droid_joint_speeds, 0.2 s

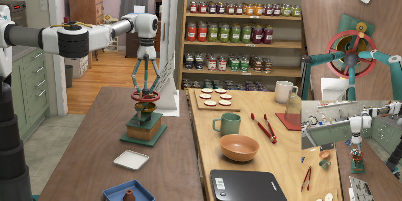R joints 87 21 -83 82 86 -95 -85, 658 -59 221, 0 0 -100, -82 57 0, 36, tips 0 -24 199, 21 12 200, -21 12 200. Torso joints 475. Base. Camera 564 -1395 700, 8 93 -37, 100 -8 3

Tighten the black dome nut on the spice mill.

[0.03, 0.02, -0.05, 0.03, 0.02, 0.03, -2.15, 0.85, 0.000, 0.018, 0.000, -0.019, -0.015, 0.000, 0.025, -0.015, 0.000, 0.001, 0.000, 0.000, 0.00]
